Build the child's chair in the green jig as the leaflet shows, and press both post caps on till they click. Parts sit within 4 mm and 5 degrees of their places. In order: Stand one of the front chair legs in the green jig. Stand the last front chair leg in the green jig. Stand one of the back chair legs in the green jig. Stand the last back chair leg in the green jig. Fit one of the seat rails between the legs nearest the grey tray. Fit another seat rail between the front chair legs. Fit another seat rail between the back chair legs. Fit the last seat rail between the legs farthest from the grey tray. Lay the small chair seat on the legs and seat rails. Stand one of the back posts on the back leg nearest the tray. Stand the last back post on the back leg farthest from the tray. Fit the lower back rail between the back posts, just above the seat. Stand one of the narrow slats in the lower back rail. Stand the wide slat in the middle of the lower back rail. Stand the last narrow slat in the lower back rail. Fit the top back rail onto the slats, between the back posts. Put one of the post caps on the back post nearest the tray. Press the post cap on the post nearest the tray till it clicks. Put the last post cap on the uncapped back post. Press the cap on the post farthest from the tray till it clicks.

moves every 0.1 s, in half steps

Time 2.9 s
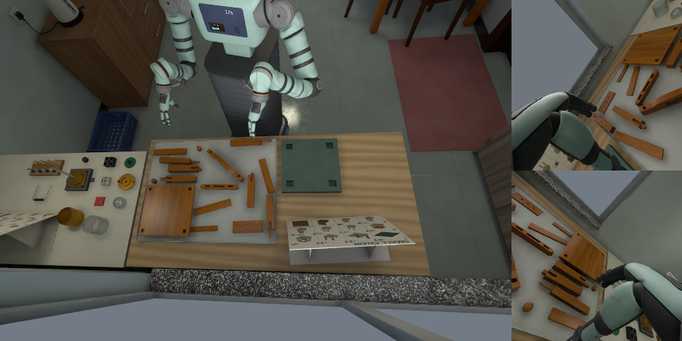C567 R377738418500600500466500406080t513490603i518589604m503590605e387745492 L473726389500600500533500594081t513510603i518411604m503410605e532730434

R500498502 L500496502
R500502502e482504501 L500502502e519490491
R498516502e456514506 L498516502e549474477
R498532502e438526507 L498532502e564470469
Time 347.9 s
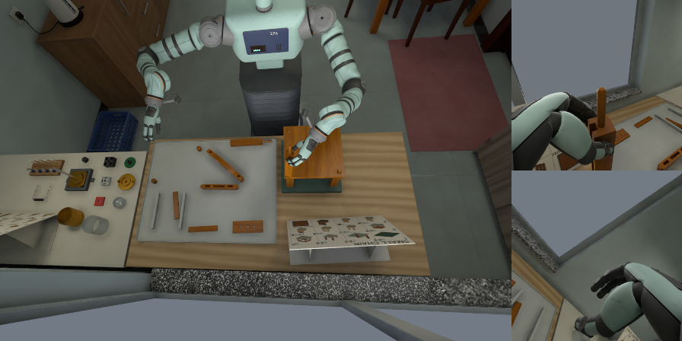C567 R374711377475589463480458412040t513512604i518566605m503566605e356707476 L503718348430571507517507598022t510480604i517446605m505446606e574726422

L501492504504494499500t505468487
L501492504506492499500
L501492504507488496500
L501492504507490496500
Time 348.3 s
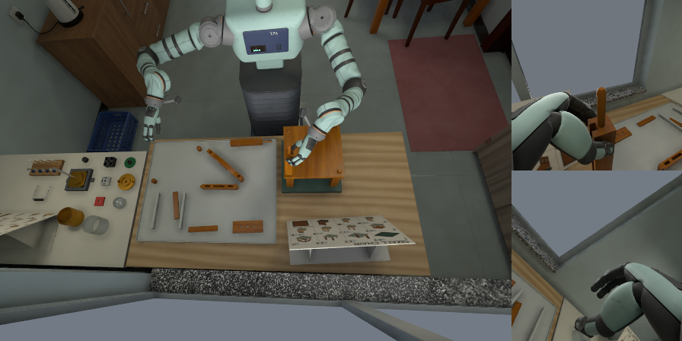C567 R374711377475589463480458412040t513512604i518566605m503566605e356707476 L503718348431572505510502599022t511480604i517446605m505446606e574724421

L501492504506492499500
L501494504504494499500
L503494503502496498500
hold
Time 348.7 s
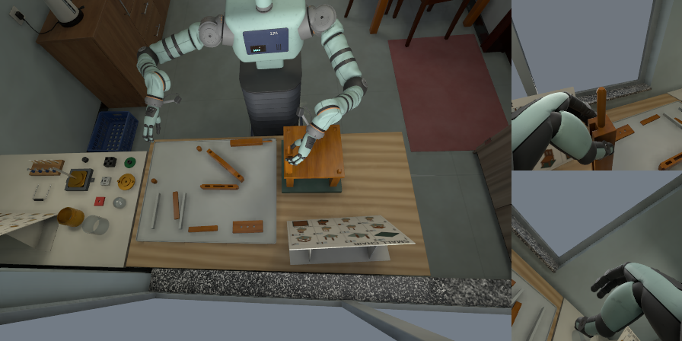C567 R374711377475589463480458412040t513512604i518566605m503566605e356707476 L503717349432573505505499600022t511480604i517446605m505446606e574722421

hold
L501496504500500502500
Lt506468487
L503498503
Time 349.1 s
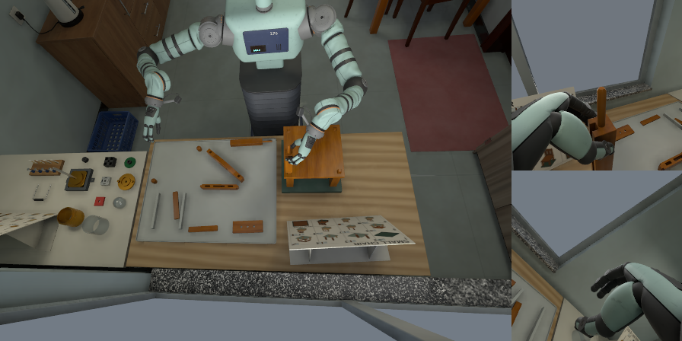C567 R374711377475589463480458412040t513512604i518566605m503566605e356707476 L503717349432573505505498600022t512480604i517446605m505446606e574722421

L502502502
L502504502500498500500
L503506503
L503506503
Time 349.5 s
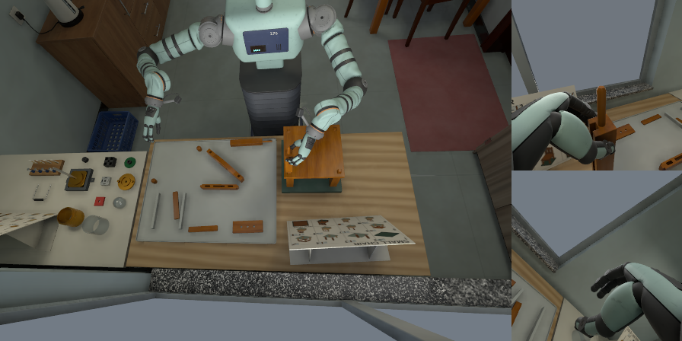C567 R374711377475589463480458412040t513512604i518566605m503566605e356707476 L503718349432573504504498600022t512480604i517446605m505446606e574723421

L502506502
L502506502
L502506502
L502496502
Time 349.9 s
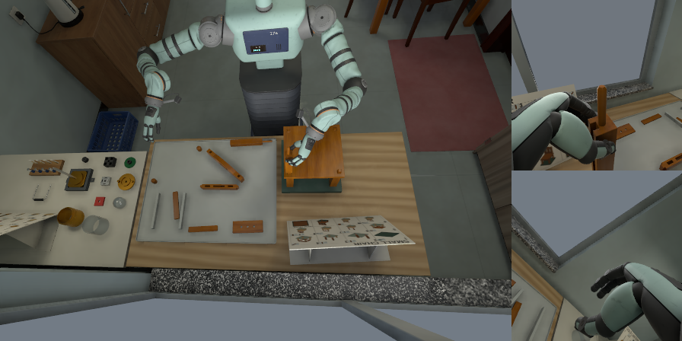C567 R374711377475589463480458412040t513512604i518566605m503566605e356707476 L503720349432573504504498600022t513480604i517446605m505446605e574724422

hold
hold
hold
hold
hold
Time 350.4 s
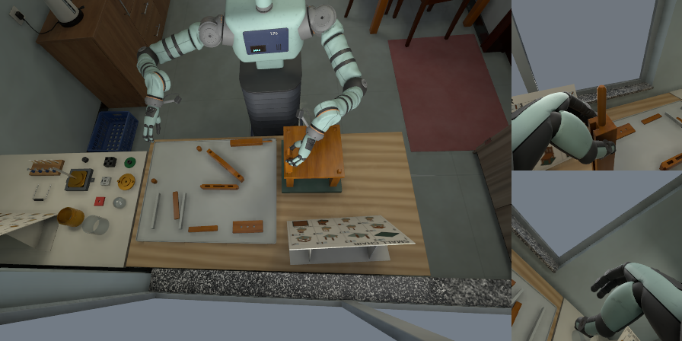C567 R374711377475589463480458412040t513512604i518566605m503566605e356707476 L503719348432573504504498600022t513480604i517446605m505446605e574724421

L501492504
L503488503
L503490503
hold
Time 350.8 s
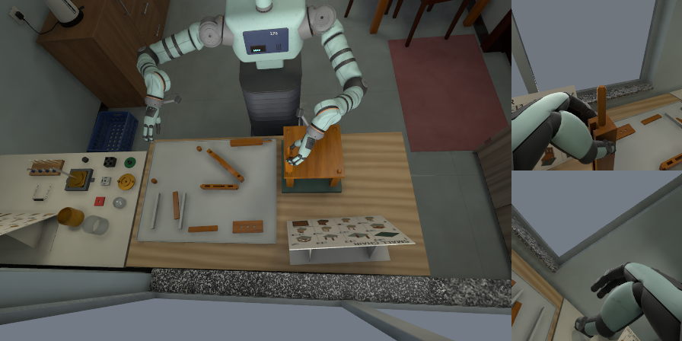C567 R374711377475589463480458412040t513512604i518566605m503566605e356707476 L503718349432573504504498600022t513480604i517446605m505446605e574723421

hold
hold
L502496502498502500500
L502496502496506501500
L502496502496506501500
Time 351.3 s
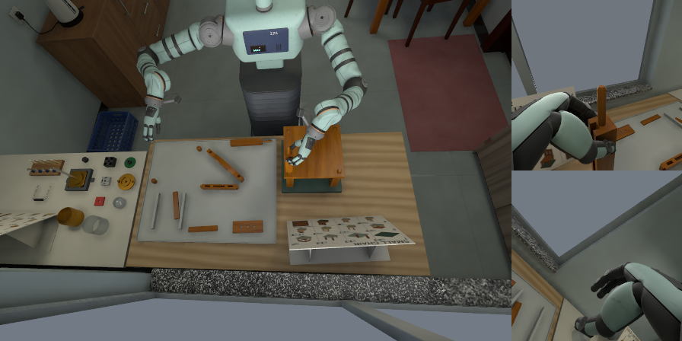C567 R374711377475589463480458412040t513512604i518566605m503566605e356707476 L503718348432573504506500600022t513480604i517446605m505446605e574724421

L502496502496506501500
L503496503496506499500
L503498503496504499500
L502500502
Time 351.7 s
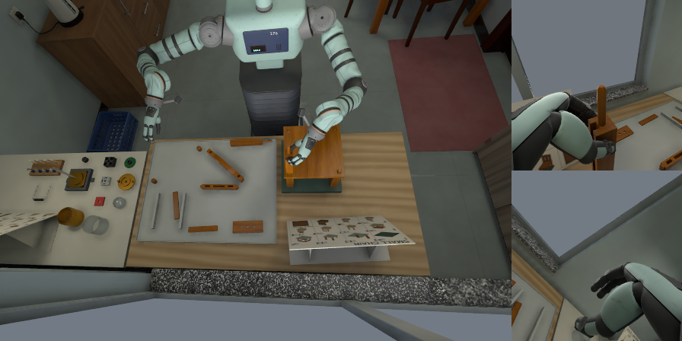C567 R374711377475589463480458412040t513512604i518566605m503566605e356707476 L503718348432573505510503599022t513480604i517446605m505446605e574724421

L502504502
L502506502
L503506503
L503506503
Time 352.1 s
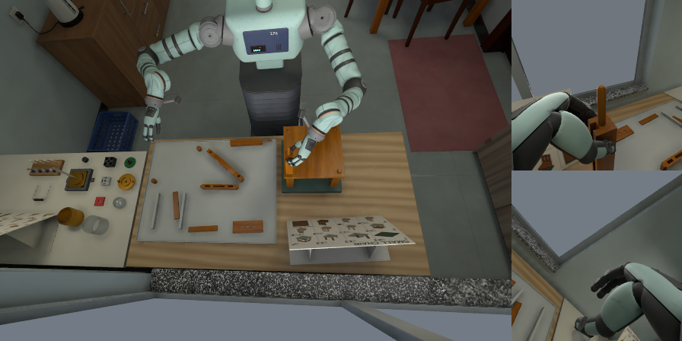C567 R374711377475589463480458412040t513512604i518566605m503566605e356707476 L503720348432573505510503599022t513480604i517446605m505446605e574725422

L503506503
L502506502
L502506502
L503506503t502467487m499513494
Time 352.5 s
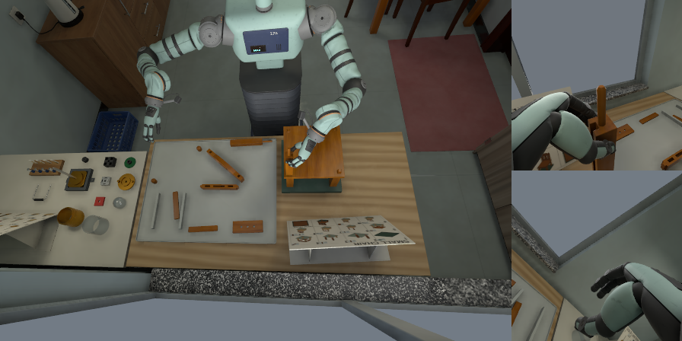C567 R374711377475589463480458412040t513512604i518566605m503566605e356707476 L503722348432573505510503599022t513480604i517446605m505446605e574726423

L501504504
L502504502
L502506502
hold
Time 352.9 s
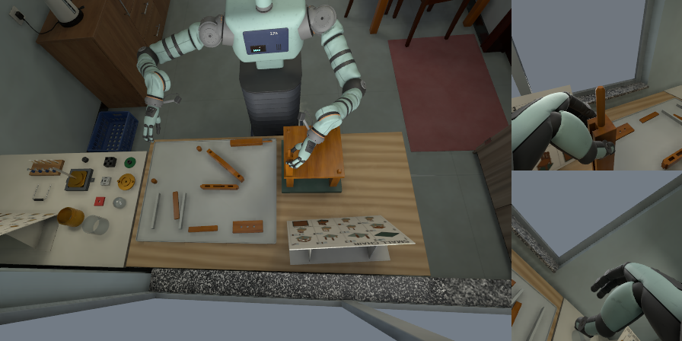C567 R374711377475589463480458412040t513512604i518566605m503566605e356707476 L503724348432573505510503599022t512480604i516446605m503446605e574727423

hold
L502496502
hold
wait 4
L503498503t501483495i500510497m501507497
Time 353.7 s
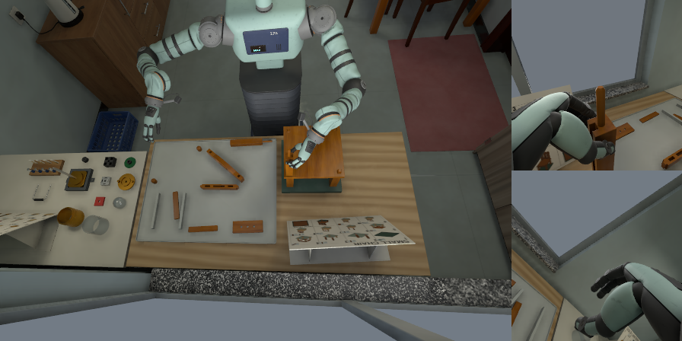C567 R374711377475589463480458412040t513512604i518566605m503566605e356707476 L503724348432573505510503599022t512480604i516446605m503446605e574727423

Lt501500500i500501500m500501500
Lt500501500i500499500m500499500
Lt500501500i500498500m500498500
Lt500501500i500498500m500497500
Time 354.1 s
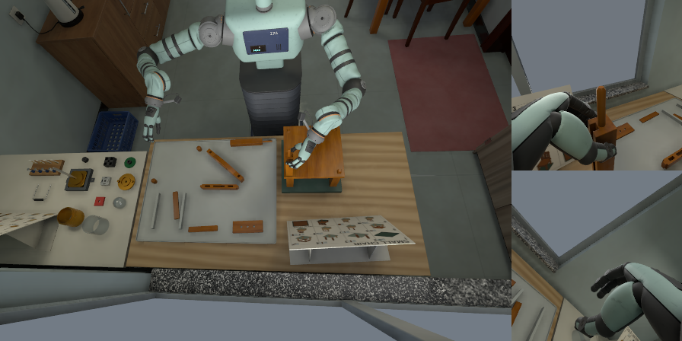C567 R374711377475589463480458412040t513512604i518566605m503566605e356707476 L503724348432573505510503599027t512483605i516444605m503444605e574727423

Lt500502500i500497500m500497500
Lt500506500i500491500m500491500
Lt500507500i501490500m500490500
Lt500504500
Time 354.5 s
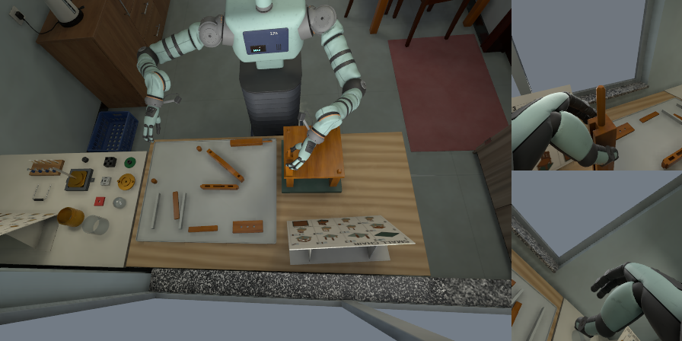C567 R374711377475589463480458412040t513512604i518566605m503566605e356707476 L503724348432573505510503599041t512489605i517435606m503435606e574727423

hold
hold
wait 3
L509496502t500499500
L521496502
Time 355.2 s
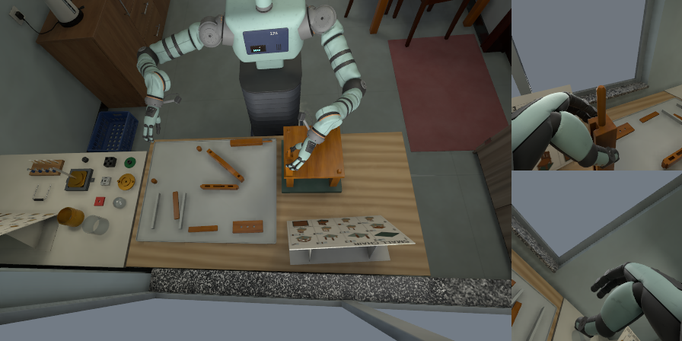C567 R374711377475589463480458412040t513512604i518566605m503566605e356707476 L503724348432573505510503599044t512489605i517433605m503433606e575727423

L535496501
L545496500
L543496499
L533498499
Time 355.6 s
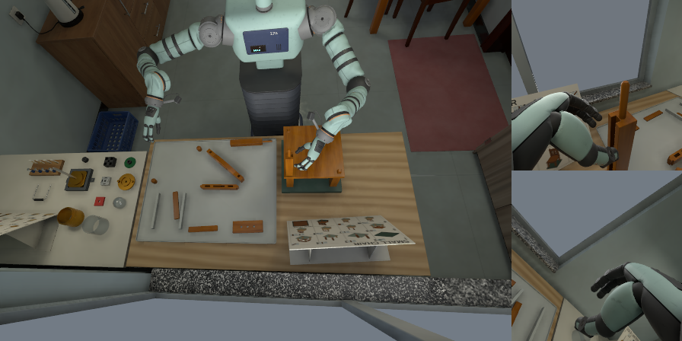C567 R374711377475589463480458412040t513512604i518566605m503566605e356707476 L512724348432573505510503599043t512488605i517433605m503433606e579727425

L521498502500502500500
hold
hold
hold
